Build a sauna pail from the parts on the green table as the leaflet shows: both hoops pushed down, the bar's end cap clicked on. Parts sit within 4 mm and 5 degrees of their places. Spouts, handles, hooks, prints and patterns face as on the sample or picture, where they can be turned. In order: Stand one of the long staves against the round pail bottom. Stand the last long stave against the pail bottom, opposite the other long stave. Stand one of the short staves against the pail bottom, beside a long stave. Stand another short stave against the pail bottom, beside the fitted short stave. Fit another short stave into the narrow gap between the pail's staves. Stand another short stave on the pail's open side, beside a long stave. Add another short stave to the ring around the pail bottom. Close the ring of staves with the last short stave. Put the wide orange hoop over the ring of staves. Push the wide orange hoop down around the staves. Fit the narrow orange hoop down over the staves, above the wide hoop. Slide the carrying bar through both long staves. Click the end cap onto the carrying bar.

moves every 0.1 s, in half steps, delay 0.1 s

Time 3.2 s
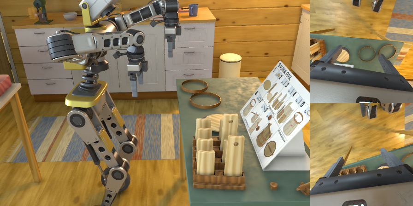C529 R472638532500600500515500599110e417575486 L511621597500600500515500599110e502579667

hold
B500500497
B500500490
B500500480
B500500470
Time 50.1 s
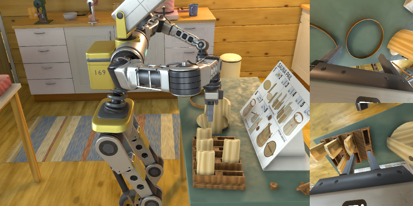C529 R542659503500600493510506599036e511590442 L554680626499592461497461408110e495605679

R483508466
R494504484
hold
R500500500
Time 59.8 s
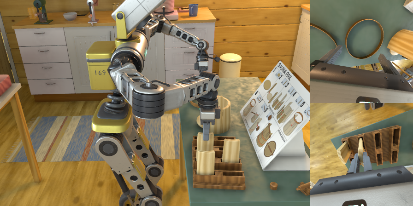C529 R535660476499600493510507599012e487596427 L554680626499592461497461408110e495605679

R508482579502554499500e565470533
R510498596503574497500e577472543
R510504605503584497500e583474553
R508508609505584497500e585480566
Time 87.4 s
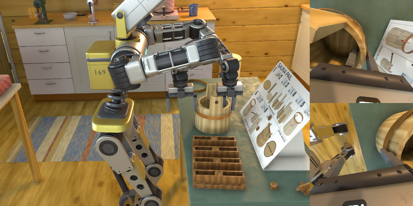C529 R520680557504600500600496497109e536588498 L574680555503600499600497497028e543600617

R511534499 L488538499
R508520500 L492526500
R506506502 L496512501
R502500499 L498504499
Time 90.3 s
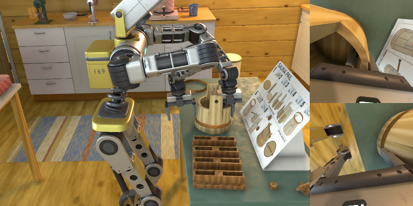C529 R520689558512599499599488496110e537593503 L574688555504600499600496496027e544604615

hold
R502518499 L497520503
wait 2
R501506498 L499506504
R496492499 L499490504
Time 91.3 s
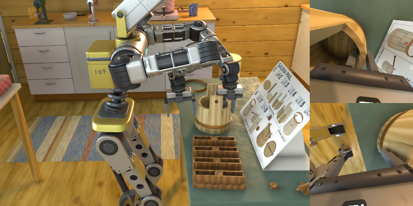C529 R519682557509600500600491496110e536589501 L574679555502600499600498496027e543599617

R494402500499500504500e482438474 L506418529500512500500
R496402501499500504500 L511442557500522500507
R499408502 L516474584500530500500
R501420502 L518498597498532499500
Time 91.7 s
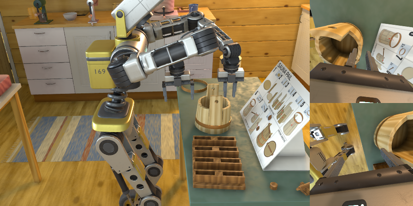C529 R517664557507600500600493496110e533577495 L575663559503600499600497491027e541590624

R504444501 L515514606498532499500
R504466501 L509520607499530498500
R502486501 L497524603501530498500
R502496501 L487528602501530498500e458512573
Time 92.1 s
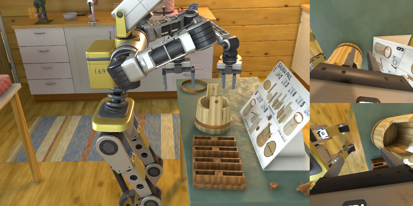C529 R517649558506600500600494496110e530571491 L578663583503600497594496466034e535592641

L476534599501530498500e449510575
L465536594499528498500e444512573
L456540589501528498500
L454544587501528498500
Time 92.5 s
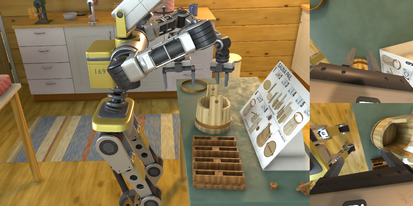C529 R517648558506600500600494496110e530571491 L573670604504600496584494446034e525595658

L456544587501528498500
L462544591501526498500
L469542593500520500500
L475542595500512500500
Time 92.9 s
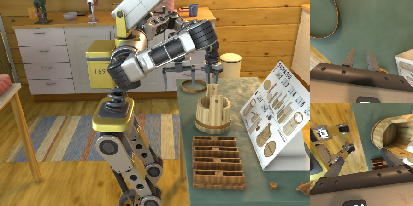C529 R517648558506600500600494496110e530571491 L565678620505600495573493432034e511599670

L484538591
L489534582
L497524562
L499516539
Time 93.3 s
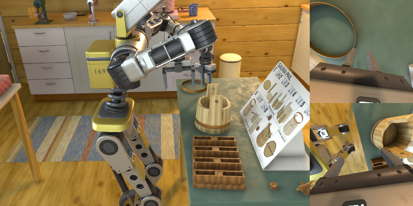C529 R517648558506600500600494496110e530571491 L561687642505600495568493427034e500603677

L501506517
L499502504
hold
hold
R511502499
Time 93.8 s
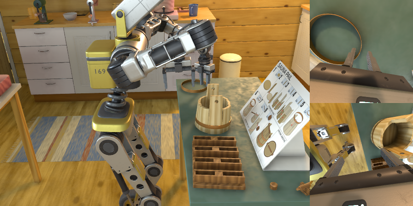C529 R517648558506600499600494496110e530571491 L560689647505600495568493427034e498604677

R527506501500504500460
R551512502500524500460
R572518502500544500460
R589520503500554500460
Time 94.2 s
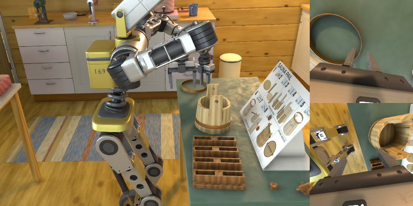C529 R521649558506600499600494493092e530572491 L560689647505600495568493427034e498604677

R597522503500556500468e509518507
R600522499500556500500e507518510
R601520496500554500500e509520513 Le504494499
R602518492501554498500
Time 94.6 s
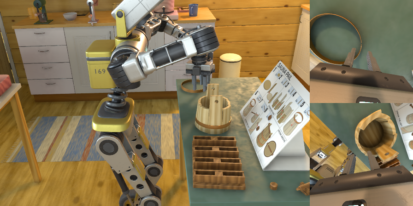C529 R540653558505600497589494455036e532576492 L560689647505600495568493427034e498604677

R599518487499554498500
R589522471499556498500
R571530456499556498500
R534536439501544498500 L500500500
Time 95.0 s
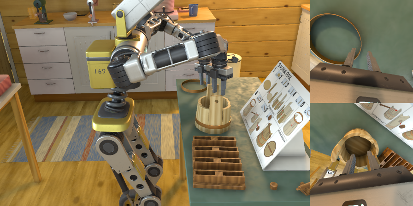C529 R563658554503600494561494421036e534582494 L561689647505600495568493427034e499603677

R498538433501530498500
R480536446501520498500
R478534467500514500500
R482530484500510500500
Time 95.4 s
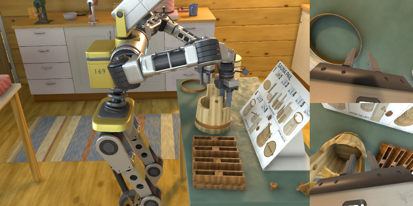C529 R567665543502600494539493408036e534584486 L561689647505600495568493427034e499603677

R486522492500506500500
R490512497
R496504499500502500475
hold
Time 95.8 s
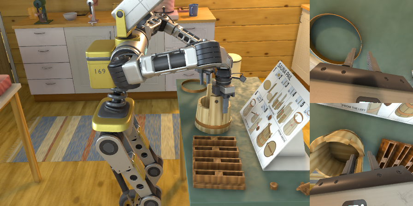C529 R563670539502600494533493406036e534585483 L561689647505600495568493427034e499603677

hold
hold
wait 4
R500500500500500500517 L500508500
R502498501500498500500 L500516500
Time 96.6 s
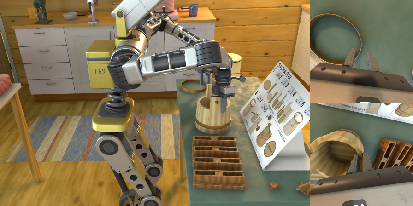C529 R563671539502600494533493406013e534585483 L561689647505600495568493427034e499603677

R507490504500488500500 L498528499
R513476506500476500500 L498534499
R515452506500466500500 L500530500
R514428510500460500500 L501520498
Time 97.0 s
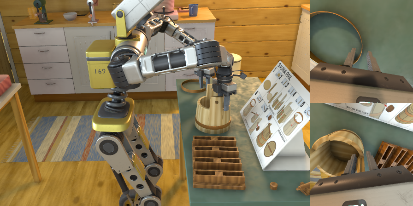C529 R565667540503600494544493410030e534585484 L560695647505600495568493427034e501604676

R508418531500462500500 L500510500
R501422554500468500540 L499504502500500500466
R496438578499466502540e501478563
R496454593499464502540 L500498500
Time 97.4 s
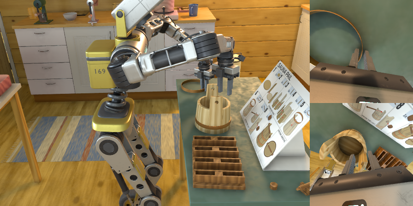C529 R566651548504600495566494425054e533579487 L560697647505600495568493427003e502605676

R494464602500462500540 L500488500
R485472596502460501538 L500472500500498500500
R459486557502450501500 L500446500500492500500
R437502511500442500500 L501422498500486500500
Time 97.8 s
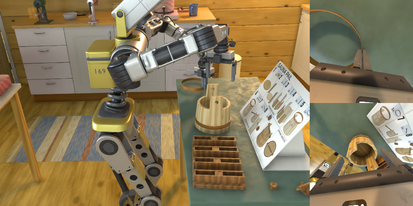C529 R564644569504600497585494447110e533578503 L560693647505600495569493428001e500604676

R429514463501448498500 L501404496500482500500
R431522435502460501500 L502398492499480502500
R427524429502464501500 L505402474501478502500
R418522439500466500500 L509410455502476501500
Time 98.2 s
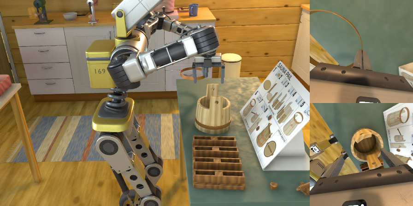C529 R549647560506600499598494480110e533576494 L561673646505600495578493438001e495601679

R407514461500476500500e486482461 L511424432500474500500e534470485
R401506482499488502500 L515440419499474502500
R404498502 L518454409499476502500
R414494517498498501500 L519464404500476500500
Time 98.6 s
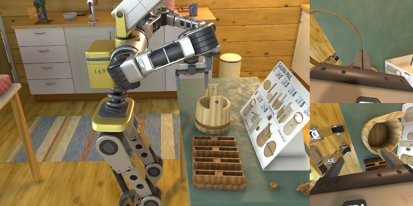C529 R531649554507600500600493496110e530573484 L563659633506600497587493451001e501596676

R438494520 L522468400500478500500
R463496514 L524470401500478500500e570466443
R485498508 L529474400500478500500
R495500503 L531476401500478500500
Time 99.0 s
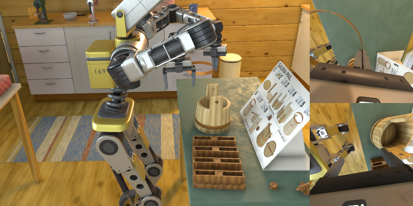C529 R517648557506600499600494497110e529570491 L568651610506600499595494468001e515590666

L534482402498478499500
L536484404498478499500
L532486401498478499500
L527488399500478500500
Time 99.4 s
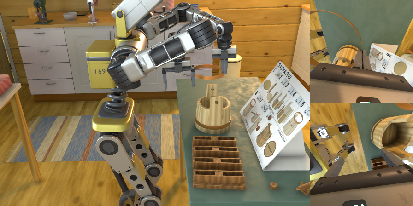C529 R517648557506600499600494496110e530570491 L575647589506600499599494484001e529585650

L519494397500482500500
L511498397501488498500e534492410
L501502402e523490419
L493504415
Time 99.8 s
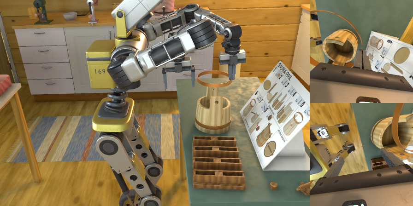C529 R517648557506600499600494496110e530570491 L578646567507600500600493496001e538583631

L490504439498500499500
L492504462
L496502484
L499500496
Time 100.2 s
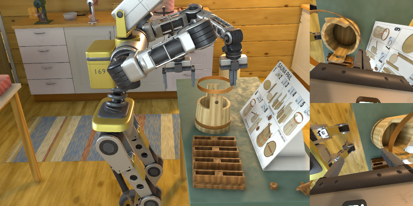C529 R517648557506600499600494497110e530570491 L576647555507600500600493496001e540583620

hold
hold
R508504500 L500504500
R519508499 L500508500
R523512498 L496516501
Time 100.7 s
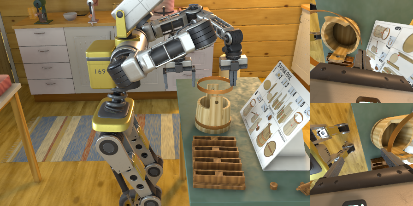C529 R518649557506600499600494497110e530571491 L576648555507600499600493496001e540583619

R519516499 L492520500
R515520500 L489526501
R515522500 L485532500
R515526500501502496500 L482536499
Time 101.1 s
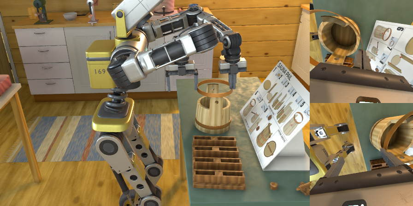C529 R520652557504600499600496497109e531573491 L576651555508600499600492496001e541585620

R514528502 L480538498501500504510
R515530500 L477540500501502504509
R516530501 L475540499501502504515
R515528500 L477536500
